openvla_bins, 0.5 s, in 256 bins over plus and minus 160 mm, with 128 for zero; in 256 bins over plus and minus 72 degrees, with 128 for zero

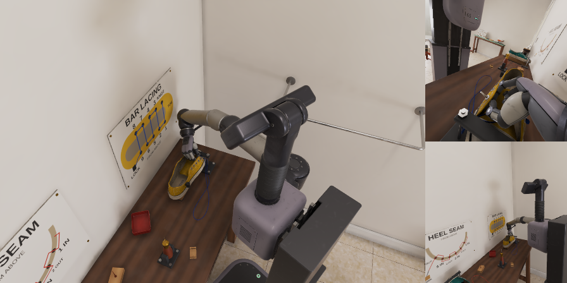R -65 83 1313, 46 80 39, -36 57 -74, 0, tips 15 33 91, 19 43 93, 6 37 53, -8 35 48. Base. Camera 1098, 0 -69 -73

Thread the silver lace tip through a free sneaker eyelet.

127 129 128 128 128 128 0 128 130 127 129 126 126 128 128 128 128 129 127 128 128 128
